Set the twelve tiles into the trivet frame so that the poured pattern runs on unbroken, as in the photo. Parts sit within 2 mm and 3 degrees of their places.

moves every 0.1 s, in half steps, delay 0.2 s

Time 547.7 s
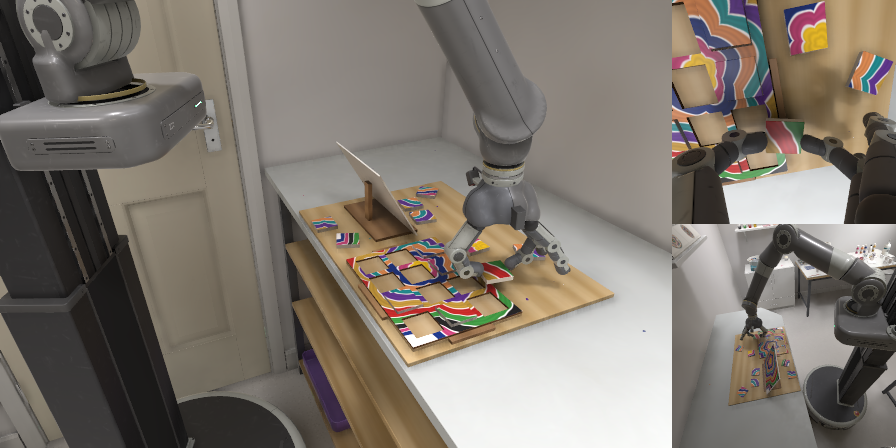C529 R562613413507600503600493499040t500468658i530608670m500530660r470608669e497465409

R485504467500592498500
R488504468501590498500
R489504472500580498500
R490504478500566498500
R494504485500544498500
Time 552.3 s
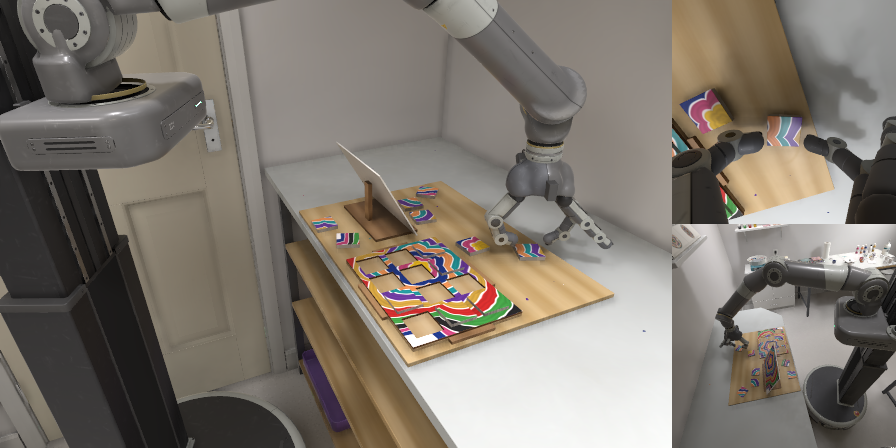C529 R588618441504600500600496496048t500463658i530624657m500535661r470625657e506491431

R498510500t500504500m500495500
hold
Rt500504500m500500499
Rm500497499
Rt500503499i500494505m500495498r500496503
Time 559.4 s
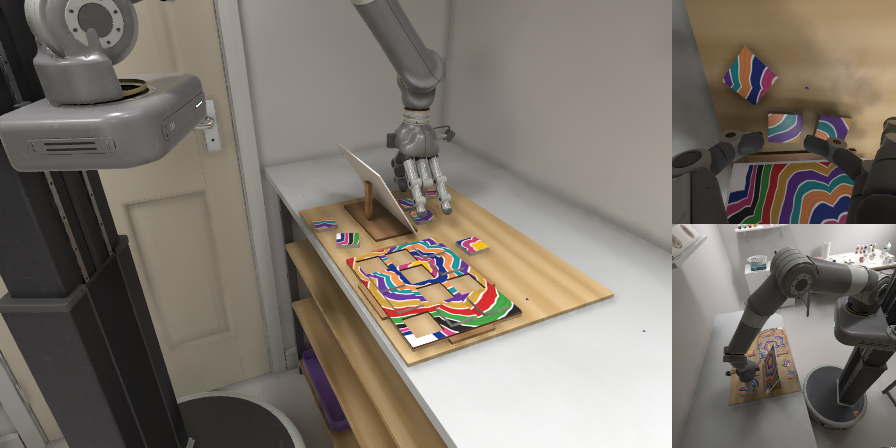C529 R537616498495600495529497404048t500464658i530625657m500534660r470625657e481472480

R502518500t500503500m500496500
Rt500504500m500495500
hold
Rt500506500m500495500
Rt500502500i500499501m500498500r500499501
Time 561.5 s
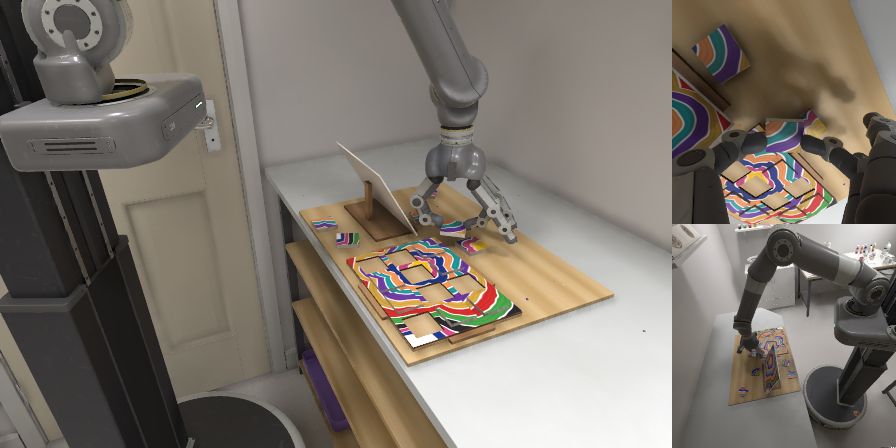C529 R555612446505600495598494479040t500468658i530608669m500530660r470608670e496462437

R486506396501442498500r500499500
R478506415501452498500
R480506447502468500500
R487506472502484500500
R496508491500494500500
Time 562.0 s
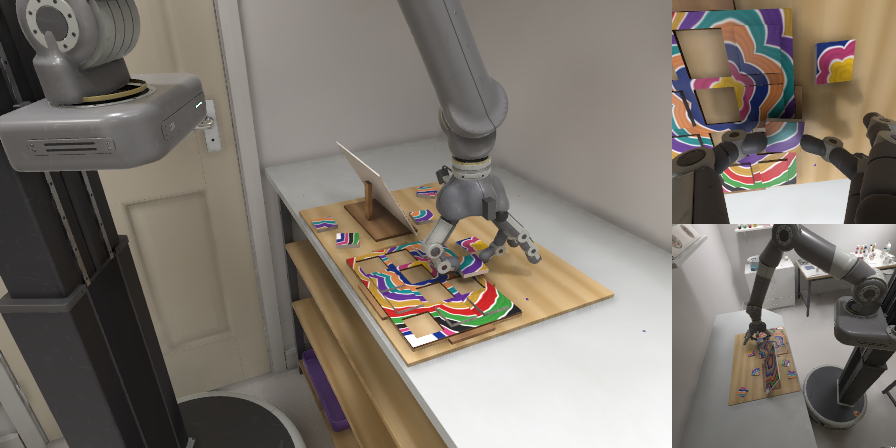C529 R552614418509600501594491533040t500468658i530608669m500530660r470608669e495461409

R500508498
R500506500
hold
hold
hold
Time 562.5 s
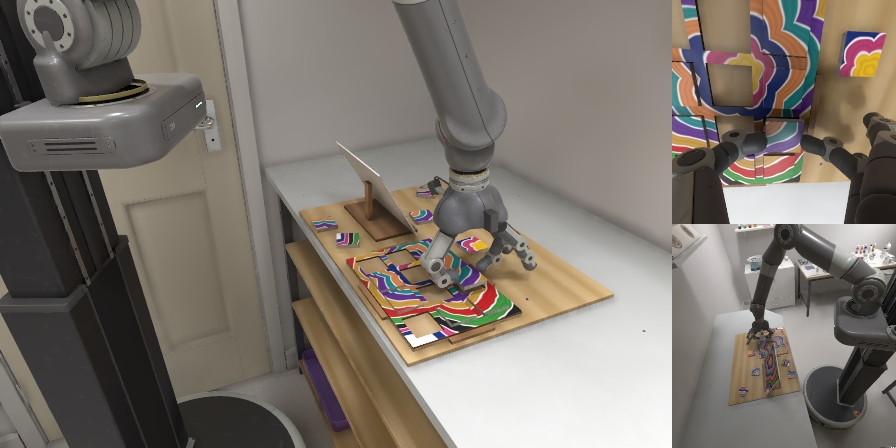C529 R551616416509600502592491537040t500468658i530608669m500530660r470608669e495462408

R498504500
R495510497i500502499m500497499r500502499
R495508495500502500500i500503499r500503499
R497504495i500503498r500503498
R498502499494500501500i500502498r500502498
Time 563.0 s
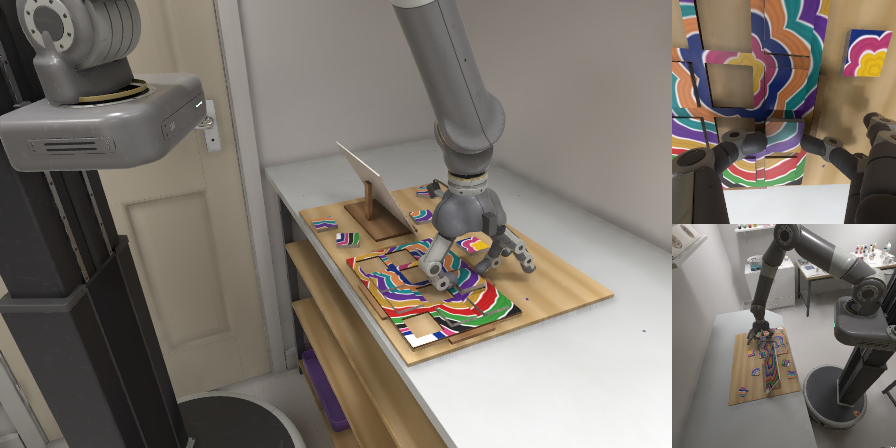C529 R551618415509600502593491537040t500468658i530610668m500530660r470610668e496463408

R498504500488500503500t500501500m500498500
R500502502490500501500i500501500m500499500r500501500
R500500502t500499500i500500501m500501500r500500501
Rt500497500m500502500
hold
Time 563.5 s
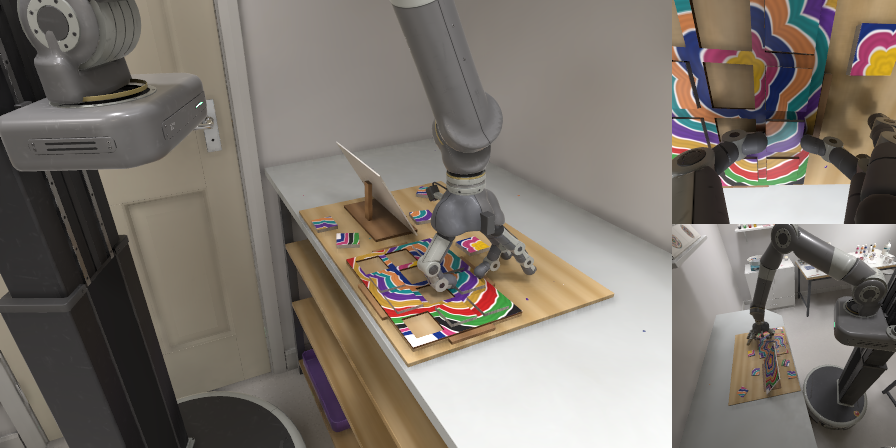C529 R550618415508600496593494537040t500468658i530612667m500531661r470613667e497463414

Rt500498500i500505496r500505496
Ri500509493r500509493
R500498500i500510492r500510492
R500492500i500508493r500508493
R499484504500498502500t500498500m500502499
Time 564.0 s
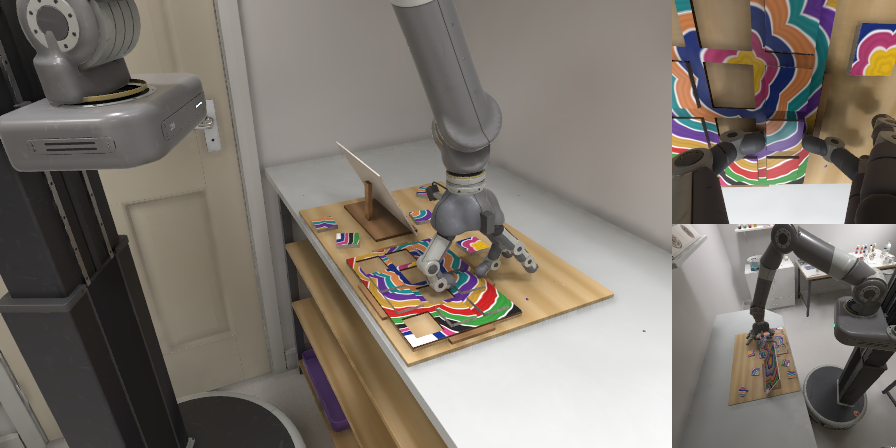C529 R550618415508600496593494537044t500465658i530619662m500532661r470619662e497463414

R497480521502486501500i500503497r500503497
R494480543504472501500m500502500
R492482572507452504500
R488484600512438507500
R489488610513432509500i500501500r500501500
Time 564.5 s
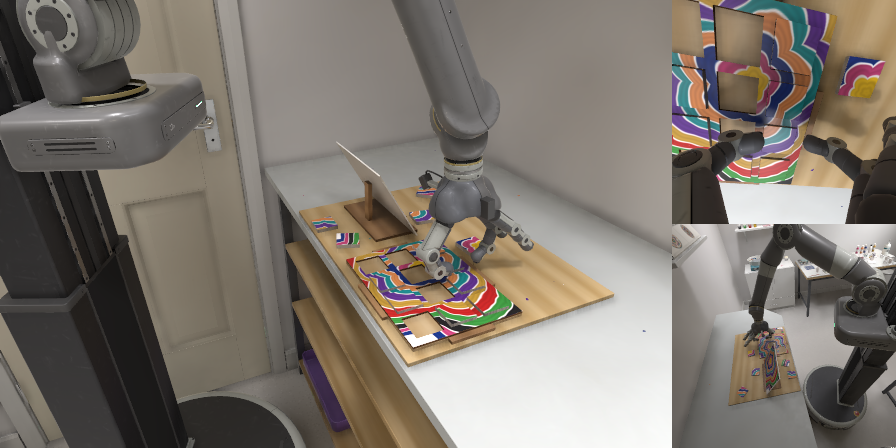C529 R549613425506600501582494556047t500464658i530624657m500534660r470624657e495460413

R489490610511430510500
R487494613509430512500
R487500613509430512500
R489508612507430513500
R489514610505432513500
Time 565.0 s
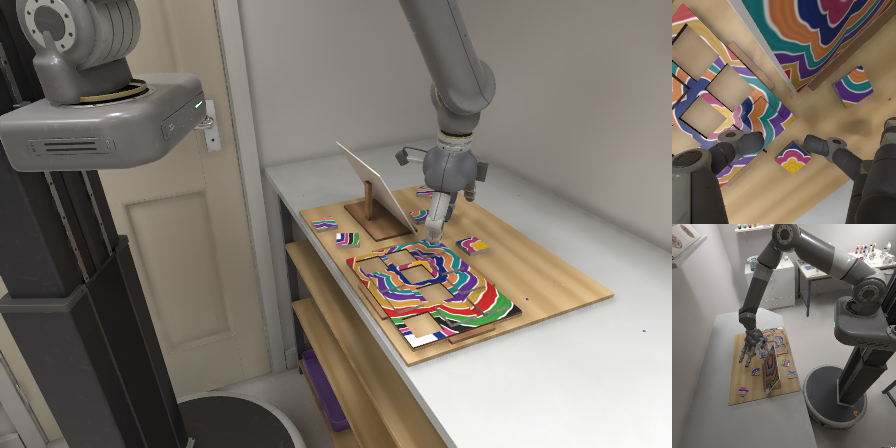C529 R545611456492599510530493595047t500464658i530625657m500534660r470625657e498467414

R488518600503440514500
R492518581501450510500
R495514553501466506500
R497508528501484504500
R498504509500494500500
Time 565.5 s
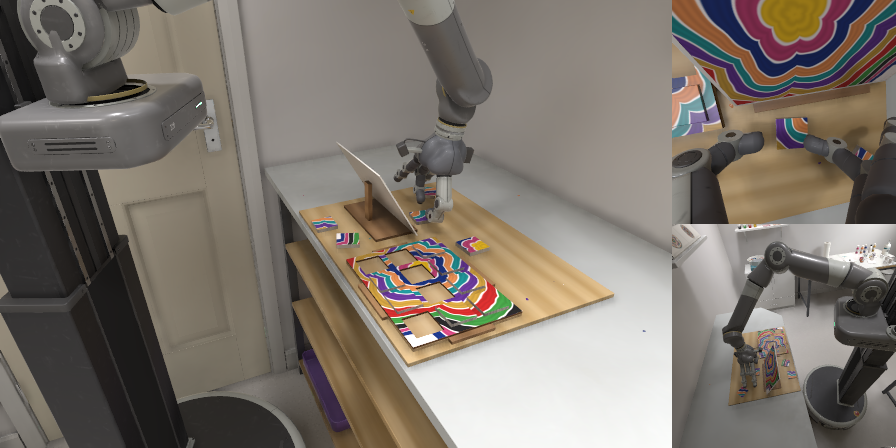C529 R543615480478597504479491597047t500464658i530625657m500534660r470625657e504481428

hold
hold
hold
R502510500502502500500
R504520501502504500500
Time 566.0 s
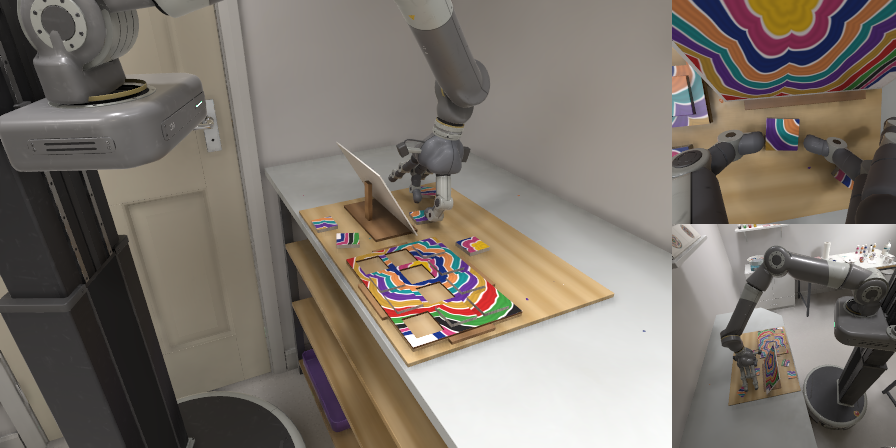C529 R542616481477597504477491597047t500464658i530625657m500534660r470625657e504482429

R504522499
R502518500t500503500m500496500e505518495
Rt500504500m500495500
Rm500495500
Rt500506500m500495500
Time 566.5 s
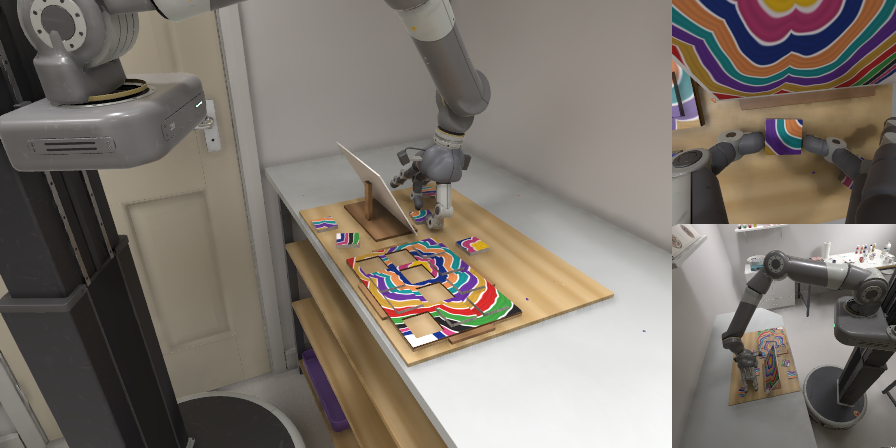C529 R543621481477597505478490597043t500465658i530625657m500532660r470625657e505486428

Rt500503500i500499501m500498499r500498501
Rt500503499i500495504m500497498r500495504
Ri500494506m500496498r500493506
R500488500i500493506r500493506
R501476498500504500500t500502499i500493505r500492506
R511476487500518500500i500496503r500493505
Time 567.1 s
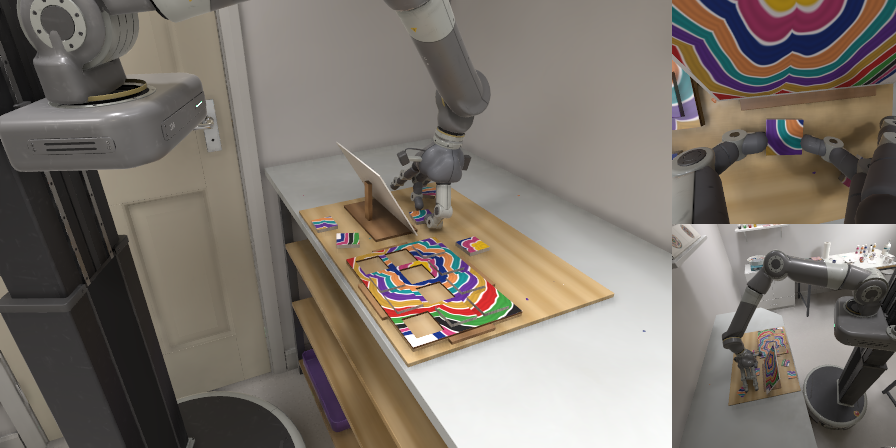C529 R543620481478597505478490597040t500468658i530621661m500531660r470619661e505485428

R522484474500538500500
R531486453502562500500r500495503
R532486432502582500500
R517486419502592500500
R499486416501594498500
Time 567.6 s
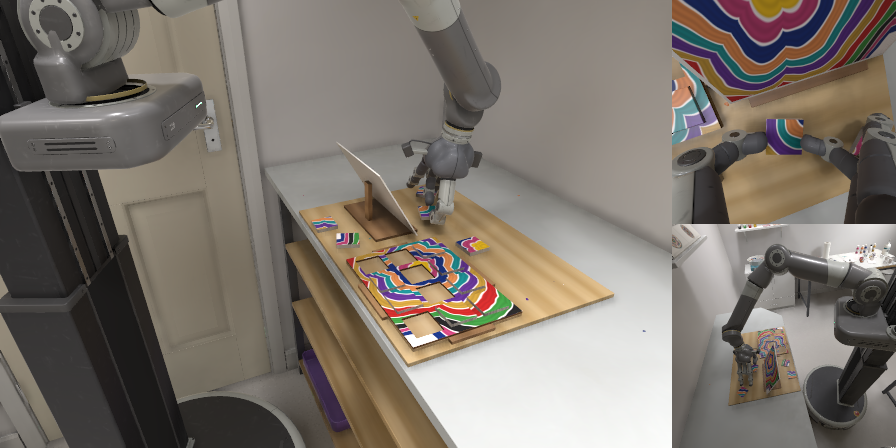C529 R549615474481597513515490598040t500468658i530612668m500531660r470610668e504479419

R482488420501594498500
R468490422501594498500
R457492426500594498500
R449494430498592499500
R443498438498592499500
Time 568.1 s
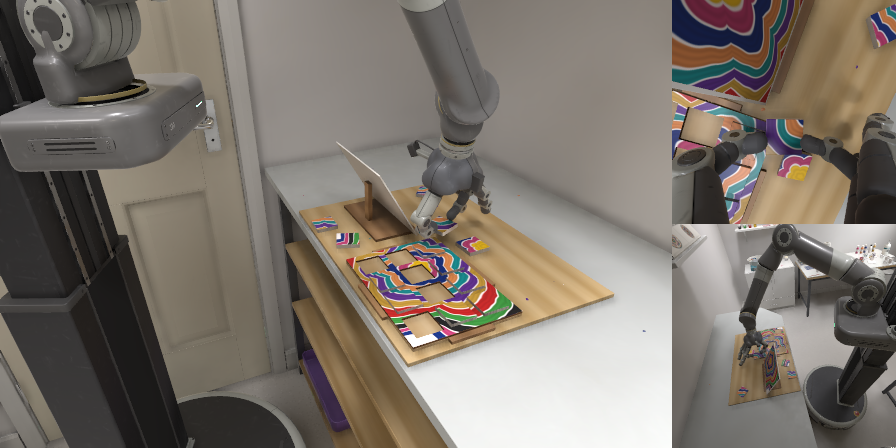C529 R545612451501597523587488548040t500468658i530612668m500531660r470609669e495462407

R438500444498592500500
R433504449498592500500
R431506456498594499500
R427508463496594501500
R425510474496590501500
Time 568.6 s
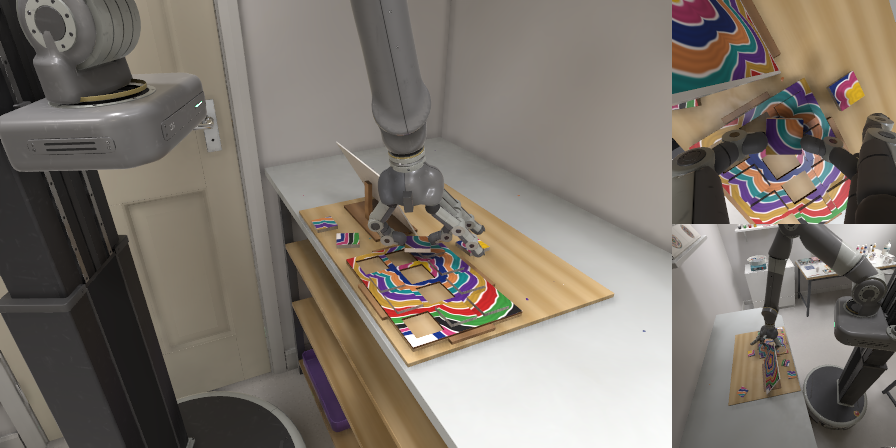C529 R529612435518598512592487462039t500468658i530612668m500531660r470609669e488450416

R434512492496580501500
R446510508496566501500
R465508517499544502500
R486508516499522502500
R496510507498508500500
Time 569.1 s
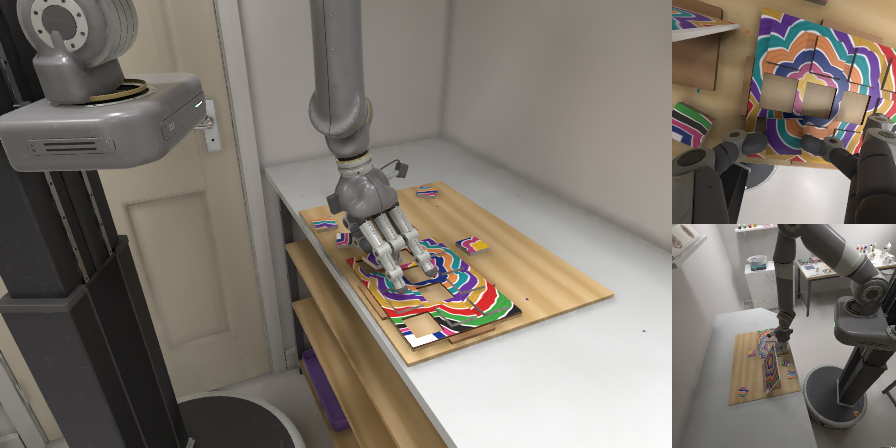C529 R511614431521598494540486410039t500468658i530612668m500531660r470609669e487449430

R499510504
hold
hold
hold
R500506500505498503500
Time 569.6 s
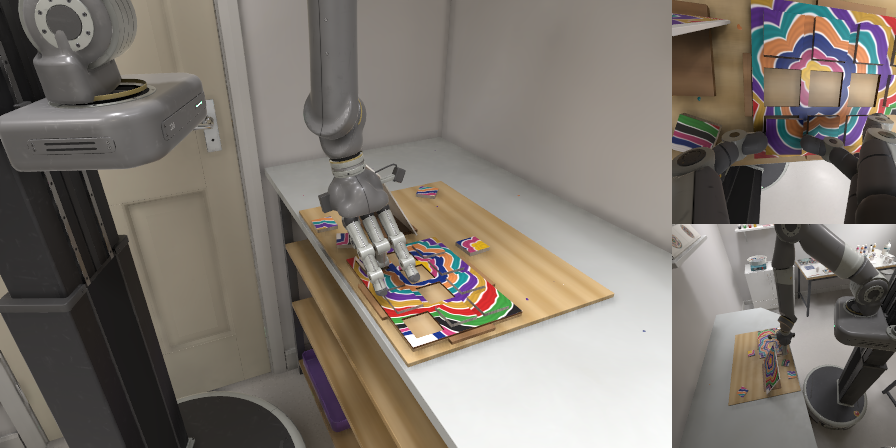C529 R510616432520598492534485407039t500468658i530612668m500531660r470609669e488450433

R502510501507498504500m500497499
R502508501r500501499
R501504504t500501500i500505496r500503499
R499504502505500497500r500503498
R500504500511500493500i500504497m500498499
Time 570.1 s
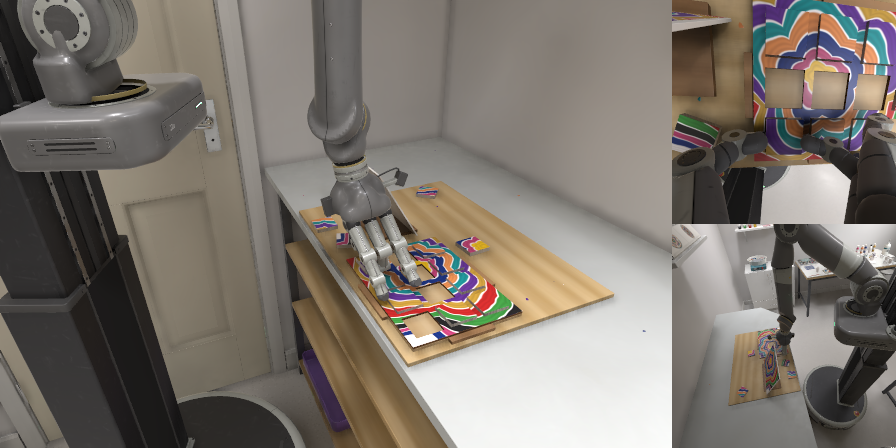C529 R510618433518598495536489407040t500468658i530612667m500531660r470610668e490452430

R500502498509500494500i500501499m500499500r500498501
R500500498t500499500i500499500m500501500
Rt500497500m500502500r500498501
hold
Rt500498500
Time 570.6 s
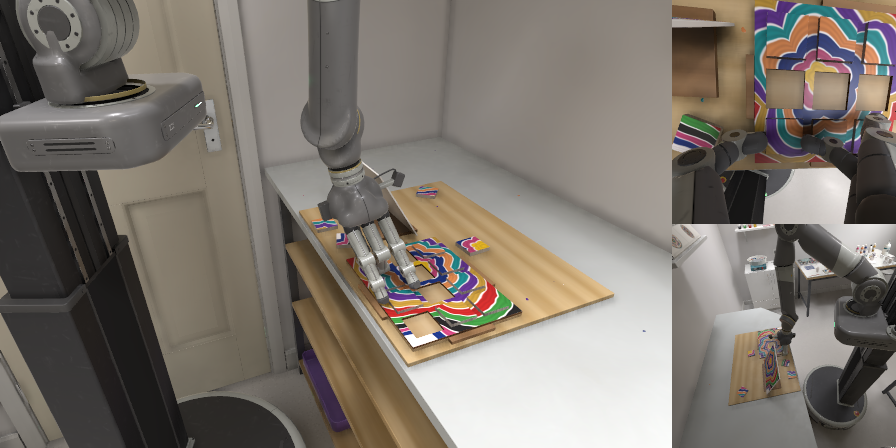C529 R511618433522598500535492407041t500467658i530608670m500531661r470611668e491453420

Rm500501500
Ri500506496r500499501
hold
Rr500498501
Rr500498501
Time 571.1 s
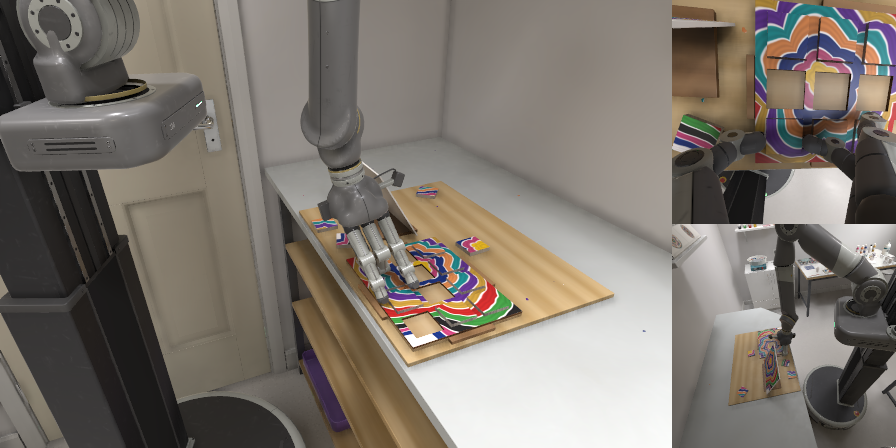C529 R510618433522598500535492407044t500466658i530608670m500533661r470610668e491453420

Rr500498501
R500492500
R496484499t500498500m500502500
R477480498502500500500i500505496r500503498
R457480503i500508494r500509494
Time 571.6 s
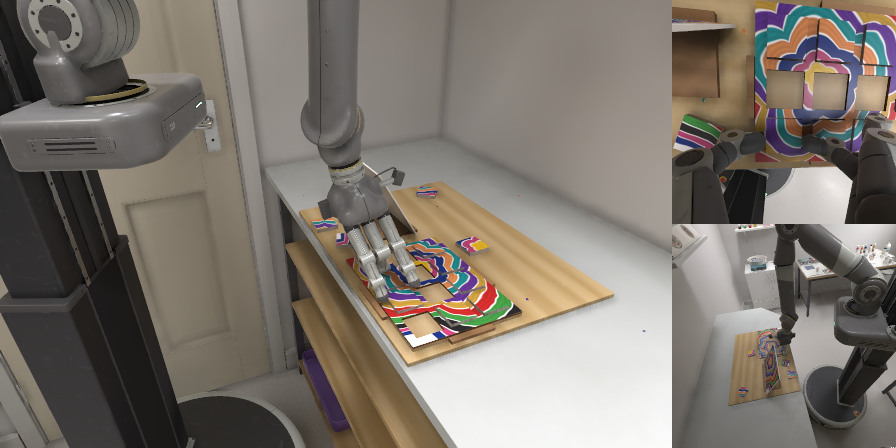C529 R510617433522598500535492407045t500465658i530610669m500533661r470608669e490451420

R437482528501500498500i500506496r500511493
R427484562503500497500i500505496r500510493
R434488591503502497500i500506495r500508494
R448492604501502496500i500508493
R460500609501500496500i500507494r500503497
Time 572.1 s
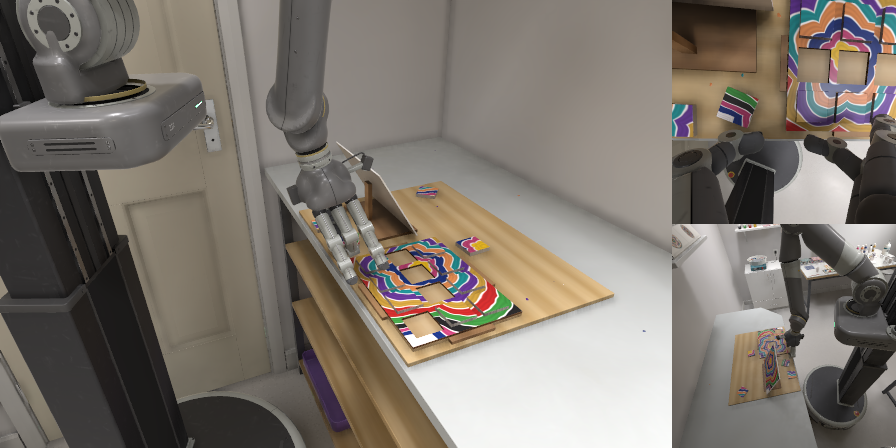C529 R494612445524597502534494406048t500464658i530617664m500535661r470621660e488448424

R466508610503500497500i500505496
R473514598503500497500r500501499
R479516580r500504496
R487514553502500500500e506522538
R493510529i500501499r500504496
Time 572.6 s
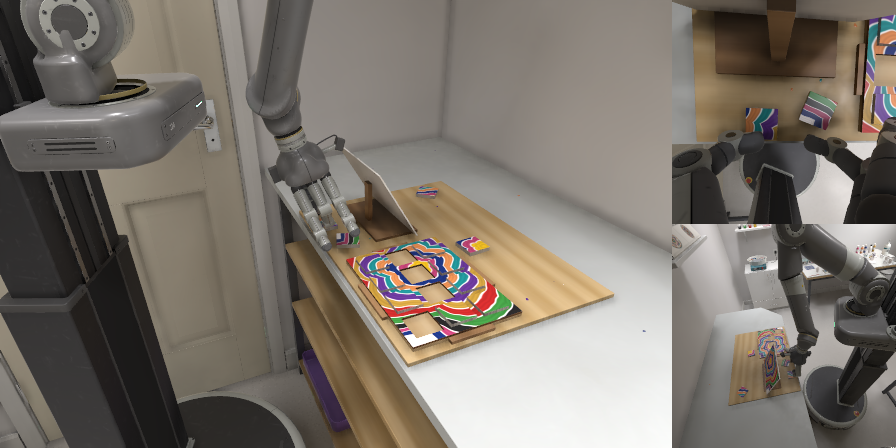C529 R485614472527596503534494406048t500464658i530624658m500535661r470622660e487453448

R496506509502500500500r500503497
hold
Ri500502498r500503497
hold
R501500498
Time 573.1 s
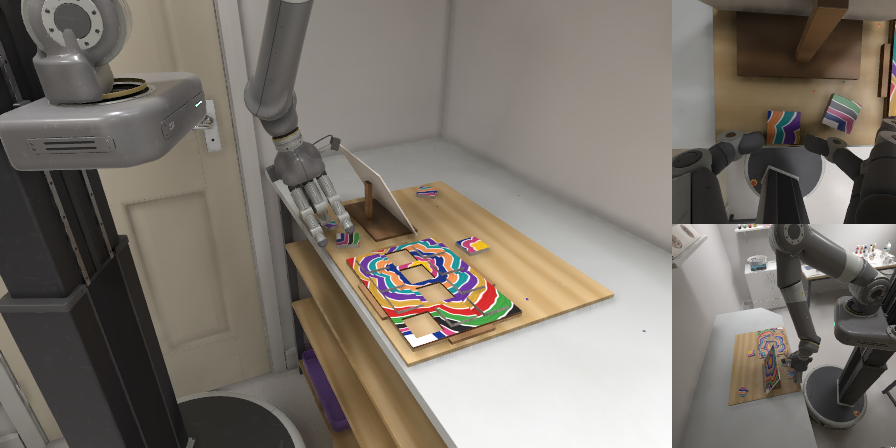C529 R484616476528596504533494406048t500464658i530623659m500535661r470621660e488456451

R504510499r500503497
R504522501
R504524501
R502516501t500503500i500502498m500496500r500505496
R500508500t500504500m500495500
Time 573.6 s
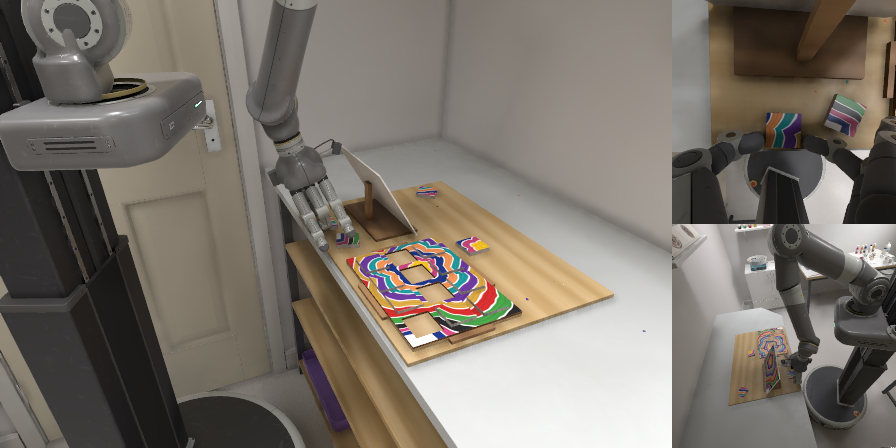C529 R485619476528596504534495406048t500464658i530623659m500535661r470620661e491460451

hold
Rt500504500m500495500
Rt500502499m500498499
Rt500503499i500499500m500497498r500497503
R500498500i500498502r500494505
R500488500i500497502m500496498r500494505
